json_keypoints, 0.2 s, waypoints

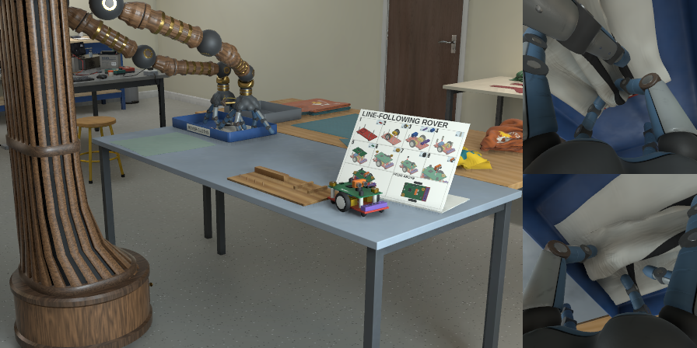R 831 -139 805, 0 0 -100, 96 28 0, 71, tips 0 -45 179, 146 0 157, 0 45 179, -146 0 158. L 841 52 804, 0 0 -100, -98 -21 0, 27, tips 0 25 178, 131 0 169, 0 -21 177, -130 0 169. Base. Camera -1114 -2597 1467, 61 74 -27, 77 -64 -1
{"right": {"points": [831.2, -139.2, 925.0, 787.2, -151.8, 805.2, 874.2, -126.4, 804.8], "thumb": [0.0, -44.7, 179.3], "index": [146.0, 0.1, 157.4], "middle": [0.2, 45.5, 179.1], "ring": [-145.8, -0.1, 157.8]}, "left": {"points": [840.9, 52.5, 924.3, 818.0, 47.6, 804.3, 863.7, 57.2, 804.3], "thumb": [0.0, 25.5, 177.6], "index": [130.9, -0.1, 169.1], "middle": [0.0, -20.8, 177.2], "ring": [-129.8, 0.1, 169.1]}, "base": [0.0, 0.0, 0.000]}

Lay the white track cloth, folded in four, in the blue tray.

{"right": {"points": [831.4, -139.0, 924.2, 786.6, -151.8, 804.4, 874.8, -126.0, 804.0], "thumb": [0.0, -45.0, 179.9], "index": [146.4, 0.1, 157.1], "middle": [0.7, 47.3, 179.8], "ring": [-146.2, -0.1, 157.6]}, "left": {"points": [840.9, 52.5, 923.8, 811.1, 46.1, 803.9, 870.6, 58.6, 803.8], "thumb": [0.0, 34.5, 178.6], "index": [137.9, -0.1, 164.1], "middle": [0.0, -31.8, 178.2], "ring": [-137.9, 0.1, 164.1]}, "base": [0.0, 0.2, 0.000]}
